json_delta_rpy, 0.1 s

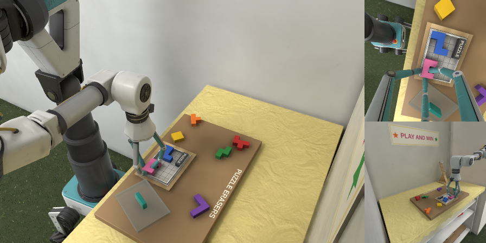R 391 -143 47, 0 0 -100, 92 -38 0, 22, tips 0 -17 200, 16 9 200, -15 9 200. Camera 785 -675 800, -33 67 -66, 91 41 -4

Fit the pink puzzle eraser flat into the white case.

{"arm": {"position": {"x": 0.0, "y": 0.1, "z": 0.3}, "grip": 0.15, "thumb": {"thumb_x": 0.0, "thumb_y": -1.0, "thumb_z": 0.1}, "index": {"index_x": 1.2, "index_y": 1.2, "index_z": 0.1}, "middle": {"middle_x": -1.6, "middle_y": 1.2, "middle_z": 0.1}}}
